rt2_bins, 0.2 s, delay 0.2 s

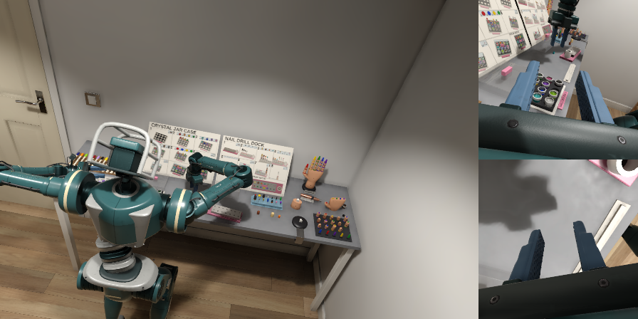R 425 -205 93, 1 -1 -100, -83 -56 0, 35. L 329 242 187, 26 -97 1, -97 -26 1, 44. Base. Camera -843 -384 1369, 78 -2 -63, 10 -98 16

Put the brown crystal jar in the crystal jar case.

0 141 94 134 128 127 116 173 128 128 128 128 128 128 154 128 128 128
